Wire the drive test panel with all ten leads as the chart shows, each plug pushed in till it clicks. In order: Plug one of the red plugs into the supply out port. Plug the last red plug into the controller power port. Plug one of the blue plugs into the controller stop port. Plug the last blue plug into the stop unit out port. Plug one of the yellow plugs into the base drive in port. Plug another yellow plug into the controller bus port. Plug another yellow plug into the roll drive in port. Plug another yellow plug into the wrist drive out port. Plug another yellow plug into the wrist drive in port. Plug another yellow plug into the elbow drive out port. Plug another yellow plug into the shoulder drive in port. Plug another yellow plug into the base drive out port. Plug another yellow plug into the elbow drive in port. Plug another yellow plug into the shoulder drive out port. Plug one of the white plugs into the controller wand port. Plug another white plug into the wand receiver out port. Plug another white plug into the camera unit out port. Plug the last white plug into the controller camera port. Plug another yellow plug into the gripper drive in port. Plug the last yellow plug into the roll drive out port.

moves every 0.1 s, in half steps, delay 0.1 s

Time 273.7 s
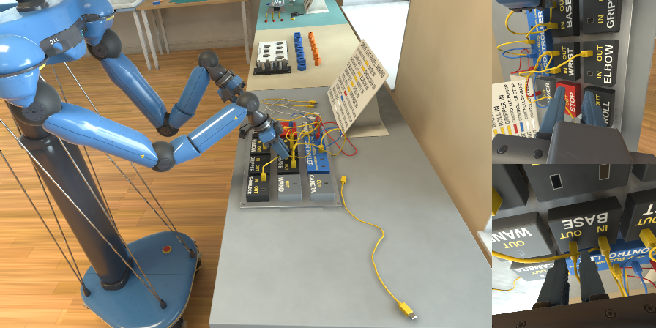C537 R518679496549587496507501600019e419652469 L489657540555581481424559527025e405671551

hold
R500498500
R500490500e500490500 L500490500e500490500
R500476500e500476500 L500474500e500476500
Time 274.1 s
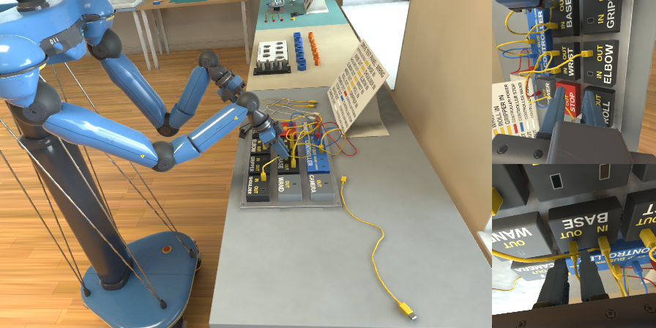C537 R518679496549587496507501600019e419652469 L489657540555581481423558527025e405671551

R500460500e500464500 L500460500e503462500
R499450499e501458501 L497450500e506458500
R499450499e501458501 L497450500e506456500
R500456500e500458500 L500458500e503458500
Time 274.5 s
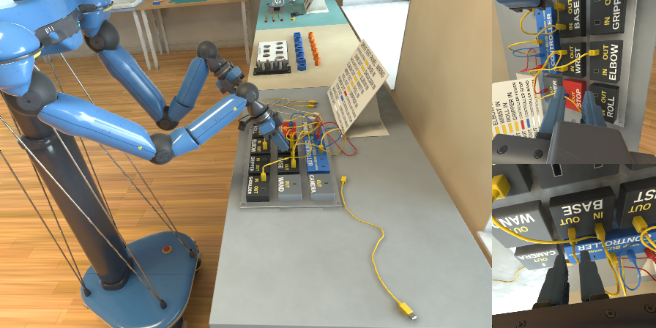C537 R518670496549587496507501600019e420645469 L489647540556581481424559527025e406663551

R500460500e500460500 L500462500e500460500
R500462500e500462500 L500462500e497462500
R500468500e497462500 L500466500e494464500
R499480501e496470499 L500480500e489472500
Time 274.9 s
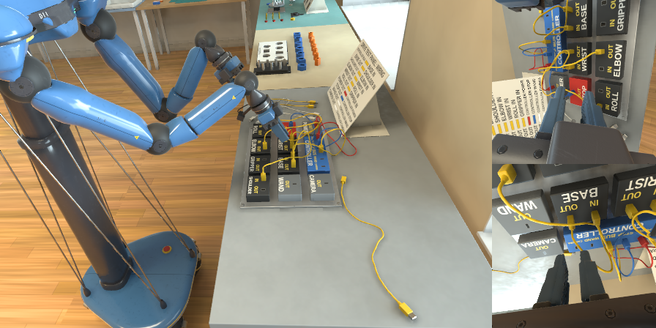C537 R518661496549587496507501600019e420636469 L489639540556581481424559527025e406654551

hold
hold
hold
R501498499
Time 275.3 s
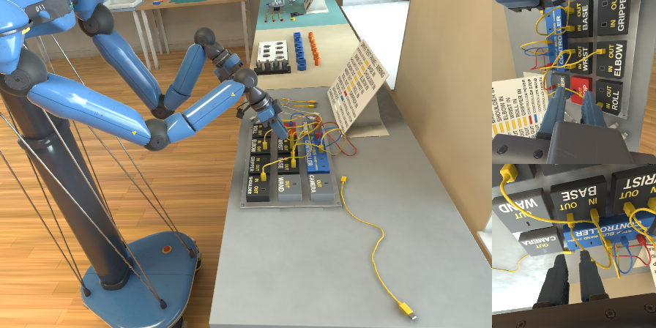C537 R518659496549587496507501600019e419632469 L489637540555581481423558527025e405651551

hold
R499498496499498499540 L499500501501498501535
R499500493496496499540 L497502506501496504500
R496500482487488499540 L500506517506488506500
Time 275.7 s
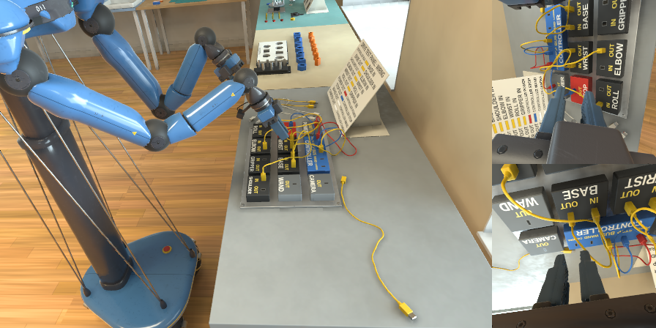C537 R518659495549587496506501600019e419632468 L489637540555582482423558526027e405651551

R491496463477474497540 L502514535513474507500
R487496448469464498539 L501524545521464510500
R484496437462456496500 L499534547530460512500
R482496432456454496500 L500542537538458515500
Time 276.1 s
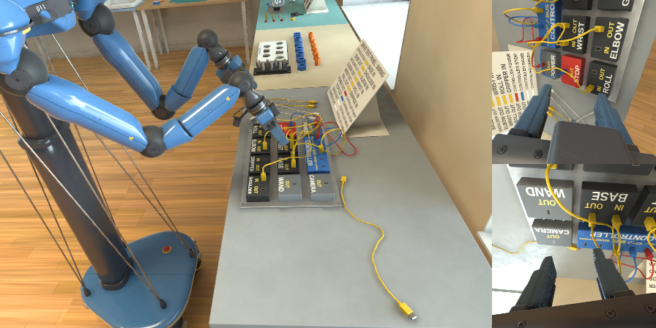C537 R516659487552585490484521597057e416636466 L489642548551586504415550516060e406650550

R484496434453454499500 L499550521545458519500
R485498438452454501500 L497560500548460522500
R484500439453454502500 L496570479551462522500
R482500444452456503500 L495570465553468518500
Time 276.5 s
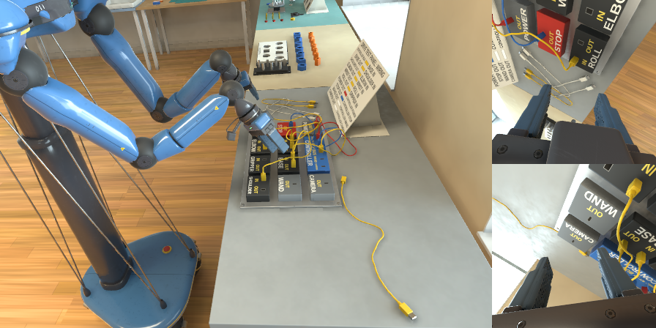C537 R512658472558579481453551572060e409642460 L489654551530583547406533502060e406649542

R484502448449456503500 L492564459550474507500
R485504452449456506500 L494548466538484501500
R484504456448458508500 L497528480521494498500
R484506462446460509500 L499512493510498498500
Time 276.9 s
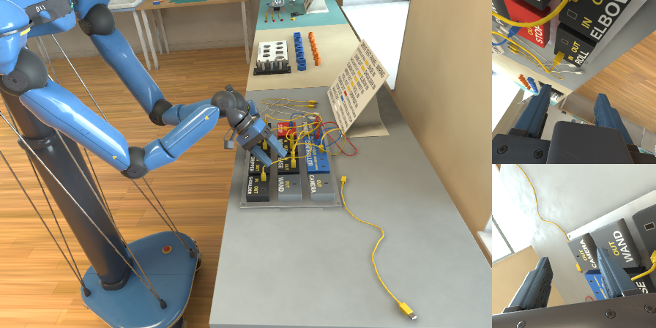C537 R509659461562573473433568528060e402647456 L488667544516564575404529496060e408647533

R485508466446460512500
R486512469446460512500
R486514472445462513500
R486514475444464515500
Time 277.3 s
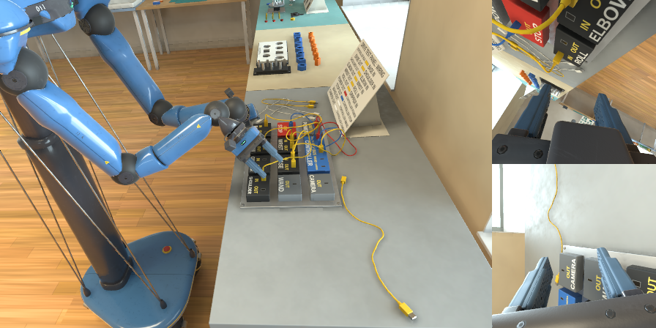C537 R505661453566565464426563478060e395651454 L488668543516562577405530496060e408647532

R487514479445464516500
R486518483444464518500
R484518485444466518500
R487518487446468518500
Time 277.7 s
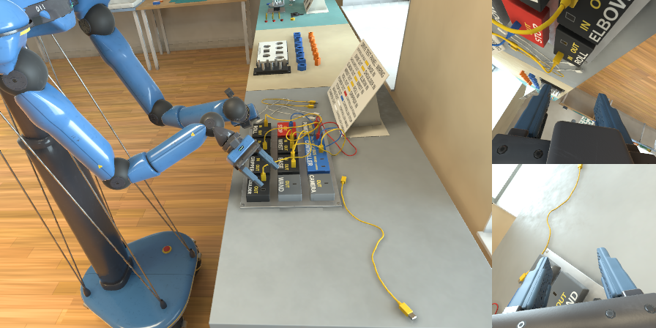C537 R502665448570556455433529432060e387654452 L488668543516562577405530496060e408647532

R490516490452474518500
R491512492465482513500
R494508494480488509500
R499502499490494504500
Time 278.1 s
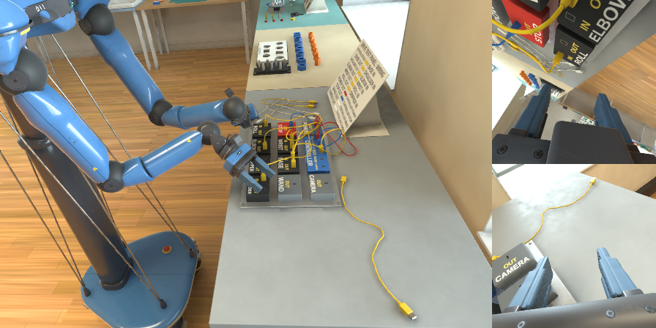C537 R500668446571551451442502418060e384655451 L488668543516562577405530496060e408647532

hold
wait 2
B501500500
B503499498
B507498496
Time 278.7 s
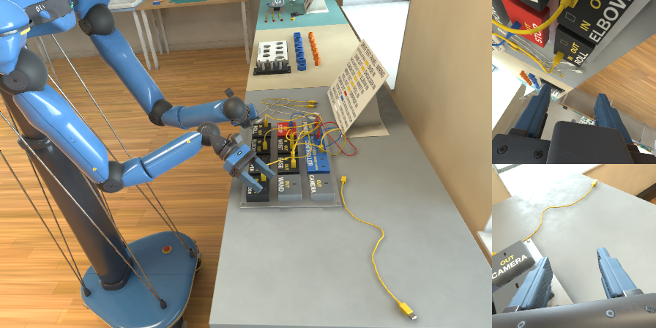C537 R500668446571550451444500417060e384655451 L488668543516562577405530496060e408647532

B510498494
B514497492
B517496491
L501500499 B520495489
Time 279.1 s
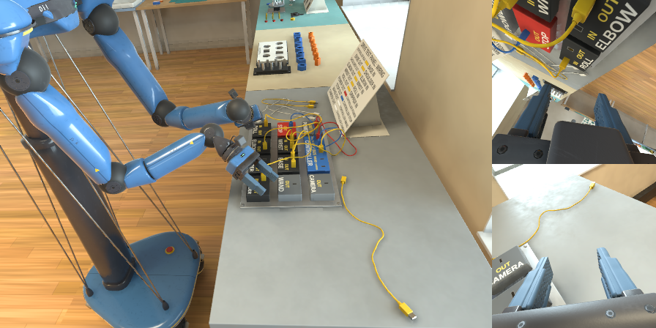C537 R503668442570550450442500418060e387655449 L493668539517562577405530498060e413647530

B522494487
B525494485
B528493484
B530492483
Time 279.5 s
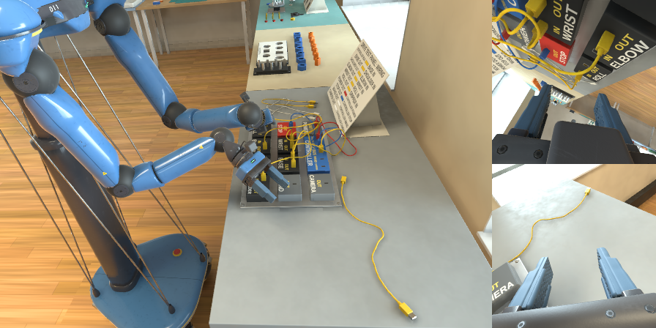C537 R510668433568550447439500421060e394655444 L504668530520562576404530501060e423647524

B532492482
B533492481
B534492480
B535491479
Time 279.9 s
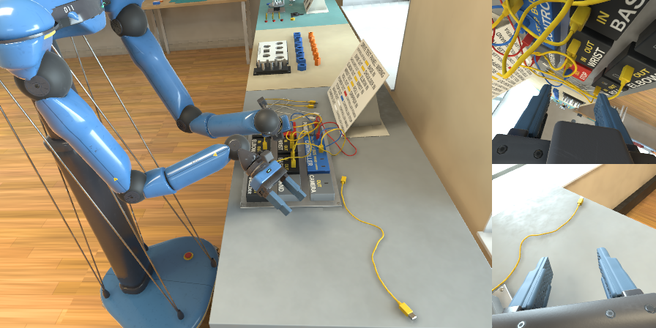C537 R520668419565550443435500424060e405655437 L519668516525562575405530507060e439647514

B536491479
B537491479
B536491479
B536491480
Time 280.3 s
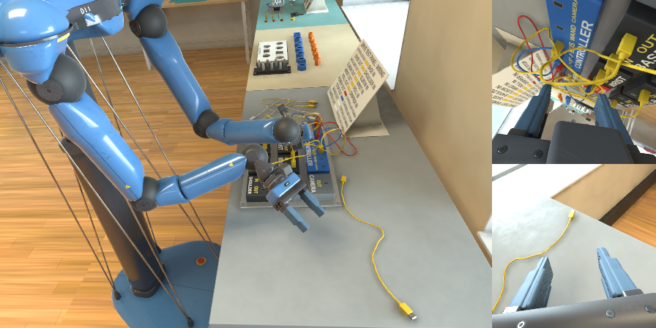C537 R530668402562550439430500429060e417655427 L535668500529562573405530513060e455647503

B535491480
B534491480
B532492481
B531492483
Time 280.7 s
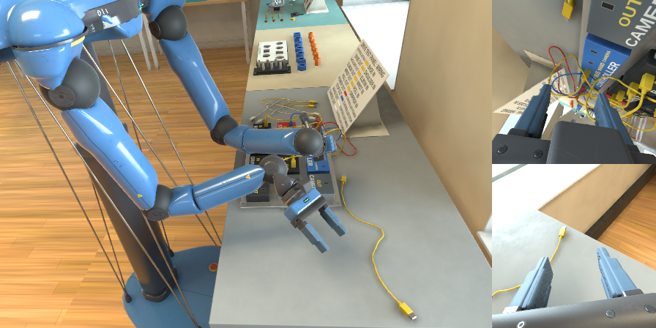C537 R539668385558550435425500433060e427655418 L551668482534562571406529519060e470647490

B529493484
B527494485
B524494486
B521494488
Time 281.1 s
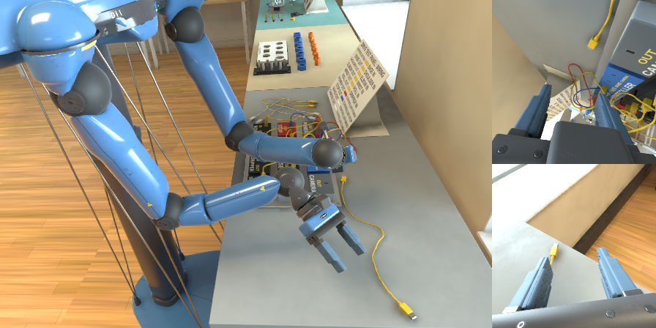C537 R546669371554550433422500437060e436655409 L562668467537562569407529524060e482647480

B518496489
B515497491
B511497493
B508498495
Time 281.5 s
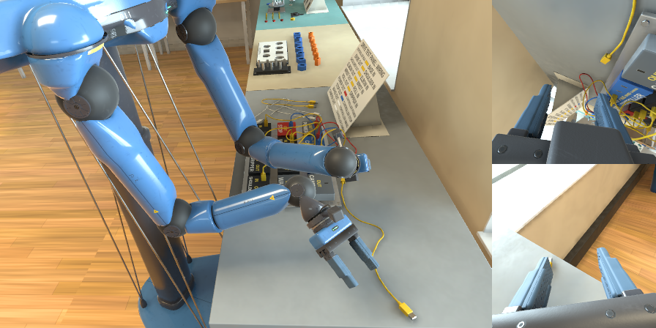C537 R550669361552550431420500440060e441655403 L569668457540562568408529527060e490647472

B505499497
hold
hold
L496506507501498501470
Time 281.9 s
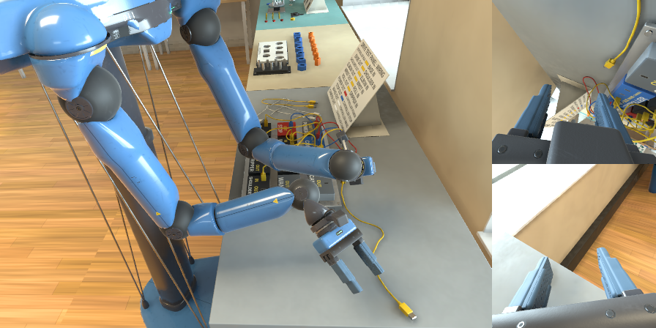C537 R551669359551550430419500441060e442655402 L571668454540562567409529528060e492647470

L495520514504496504500
L490548533509490511500
L485574550513486518500
L482584558516484521500
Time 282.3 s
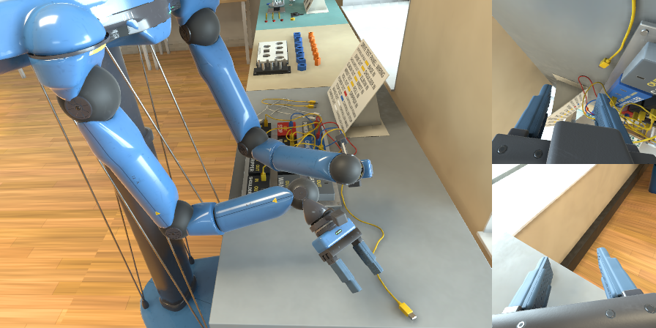C537 R550668359551550430419500441060e442655402 L570673458535561571406525525053e492647471

L482578555514484520500
L486554540510488513500
L493528518506494506500
L497510506
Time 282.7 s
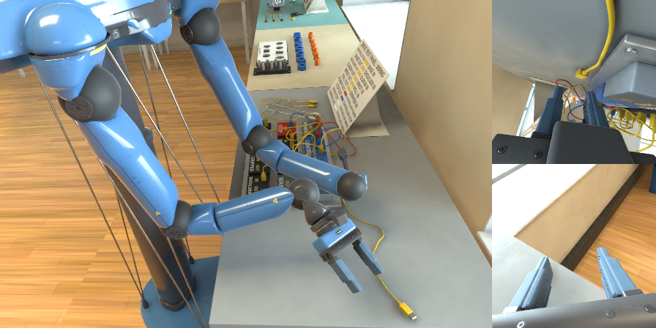C537 R550668359551550430419500441060e442655402 L566689469518556581402509516030e495647473

hold
L500498500499500501500
hold
L500500503
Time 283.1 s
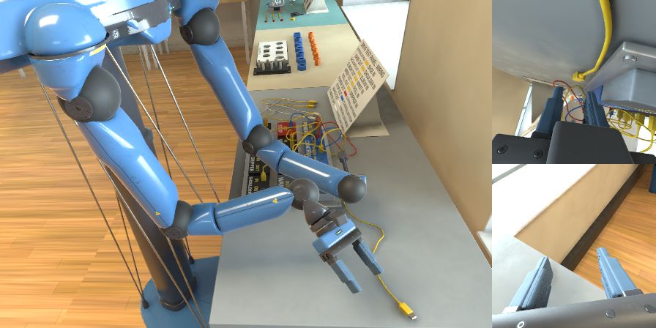C537 R550668359551550430419500441060e442655402 L566691470517556581401508515030e495647473

L499502507501498501500
L500506517503494503500
L502512535506488506500
L501518551510484510500
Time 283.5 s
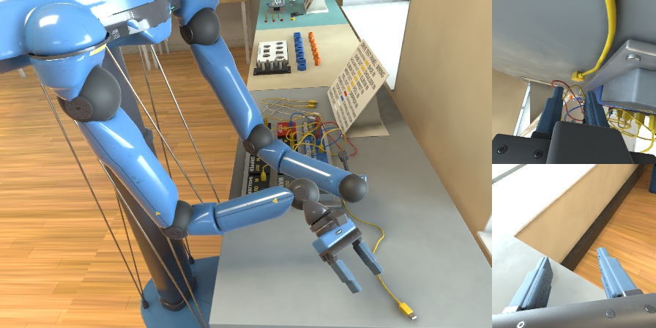C537 R550668359551550430419500441060e442655402 L566691472515555582401507513030e496646473

L502524549509486508500
L500526540506490506500
L499522524503494503500
L499516510
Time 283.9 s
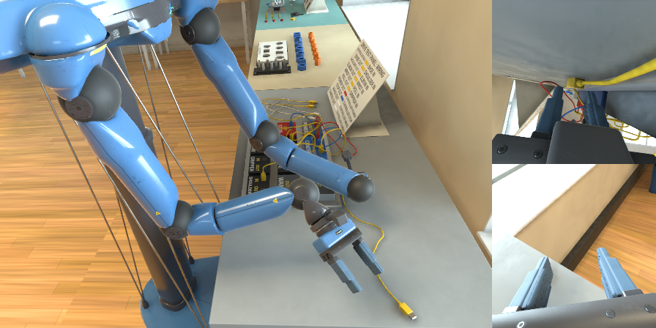C537 R550668359551550430419500441060e442655402 L566697482503550586400500503030e501644474

L499510504500500500500
L500510503499500501470
hold
hold
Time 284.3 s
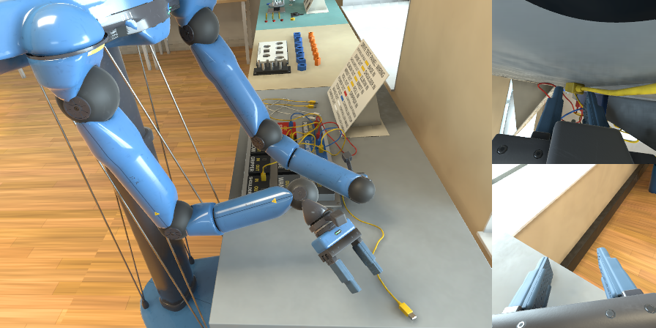C537 R550668359551550430419500441060e442655402 L566698483501550587400500502030e503643474

hold
hold
L504508504500502497500
hold
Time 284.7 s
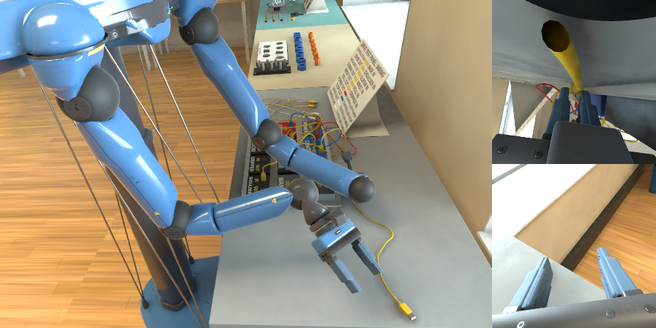C537 R550668359551550430419500441060e442655402 L566698483500550586400499501015e503643474

hold
R503500500500500500468 L503492503499506496500
L503472503499512493500
R501500501 L503442497493516490500
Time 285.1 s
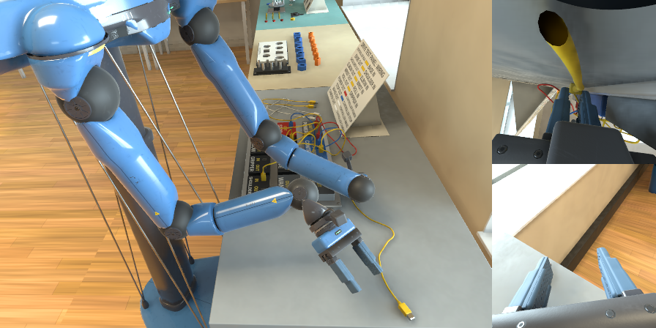C537 R550668359551550430419500441060e442655402 L566697483503551586400500503015e501645475

L501420490487520487500
R503506506 L503428472477522489500
R514518511 L511456449463518495500
R536542521 L519482429450516499500
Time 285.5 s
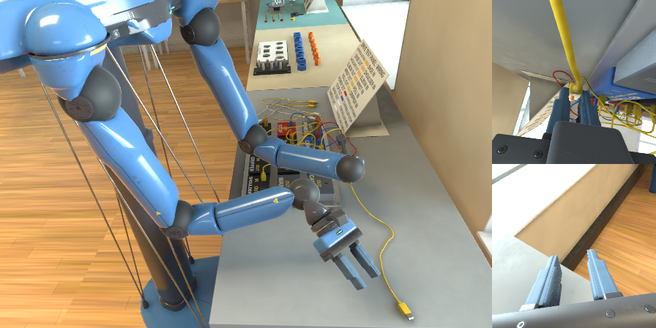C537 R551669359551550430419500441029e442655402 L567683481519560578402509517015e491651481

R560568533 L525496415441518501500
R567580540 L526500411435518501500
R563576542500500500500 L524500409432518498500
R546556533 L520500414438516495500
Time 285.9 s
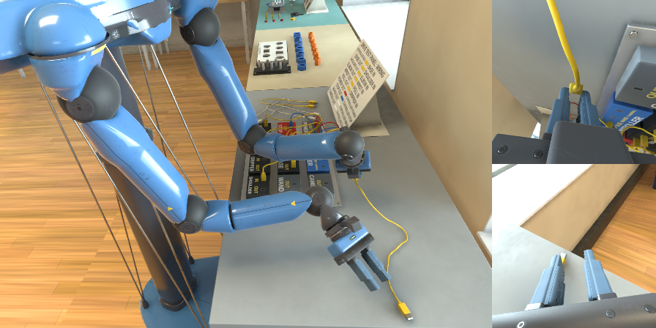C537 R562682366551550430419500441028e452651404 L572681463527586543405518524015e491651481

R526530520 L515498425446516495500
R510512507 L512498445459512496500
R503504503 L508498469476506499500
L503500486489502500500
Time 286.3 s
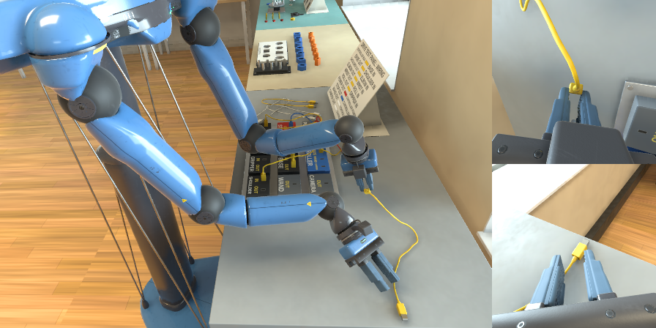C537 R569691370551550430419500441028e461647406 L575681447533595503408531525015e491651483

R500500500
hold
hold
hold
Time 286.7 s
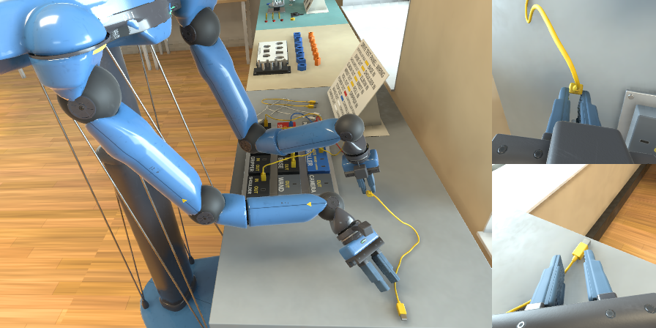C537 R569691370551550430419500441028e461647406 L576681445532595498408532524015e491651484

hold
hold
R500498500
Re497512500 L500498500e503510497
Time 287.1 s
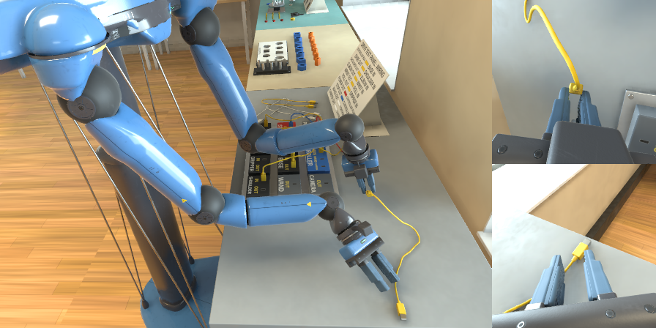C537 R569691370551550430419500441028e461647406 L576681445532595498408532524015e491651484

Re497524500 Le506520497
Re496532499 Le508526494
Re497536500 Le511528494
Re497536500 Le511530494
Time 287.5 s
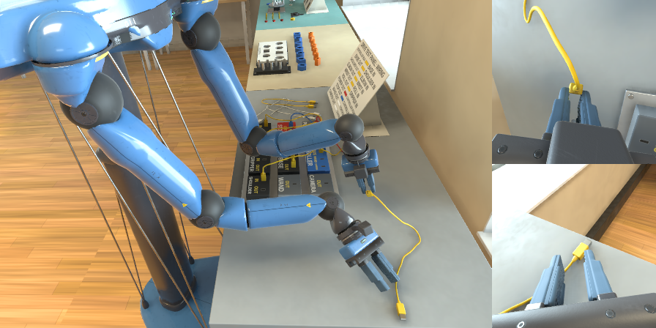C537 R569691370551550430419500441028e460652406 L576681445533595498408532524015e492655483

Re497534500 Le511528494
Re500532500 L500500500e511526494
R500500500e500526500 L500500500e508520494
Re500516500 Le506514497
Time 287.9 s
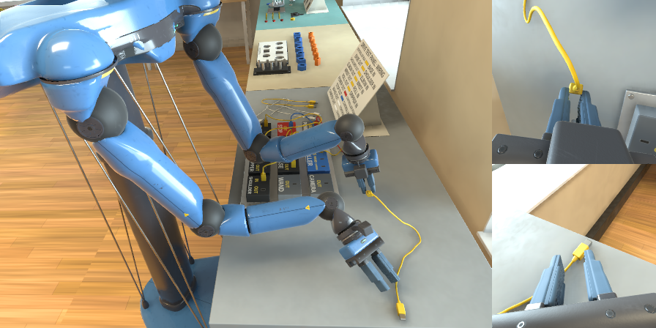C537 R569691370551550430419500441028e459660405 L576681445533595498408532524015e495661482

hold
hold
hold
hold
R501500501503508500500
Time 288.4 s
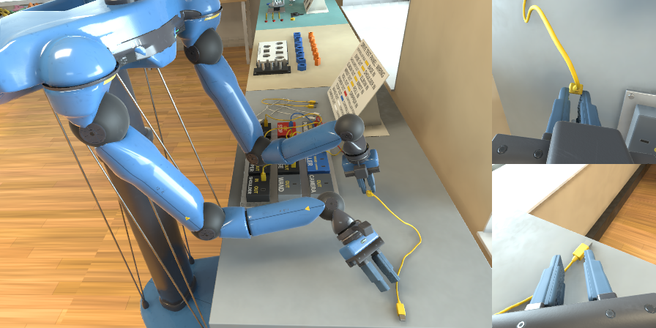C537 R569691370551550430419500441028e459662405 L576681445532595498408532524015e496663481

R503502503504520501500
R506504506509538506500
R507504510513550507500
R504498510510542504500
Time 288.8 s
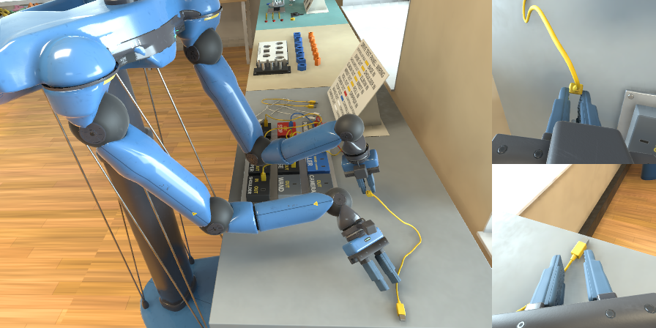C537 R570691371538554425411500455028e468657407 L576681445533595498408532524015e496663481

R500498506506526503500
R499500501504512501500
hold
hold
